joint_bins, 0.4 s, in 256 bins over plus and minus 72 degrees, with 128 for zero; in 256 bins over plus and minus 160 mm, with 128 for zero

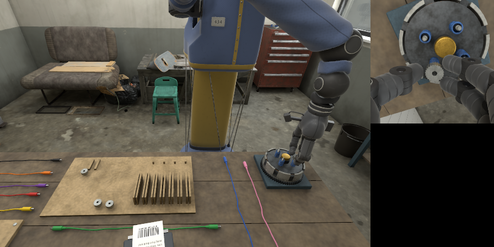R joints 108 -4 -123 89 -56 17 25, 736 195 116, 1 0 -100, -93 37 -1, 22, tips 0 -23 176, 15 22 178, -15 21 178. Torso joints 732. Base. Camera 1228 -190 579, -82 -1 -57, -2 100 1

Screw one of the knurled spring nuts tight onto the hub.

136 122 116 130 144 134 55 37 128 128 128 128 128 128 128 128 128 129 128 128 128
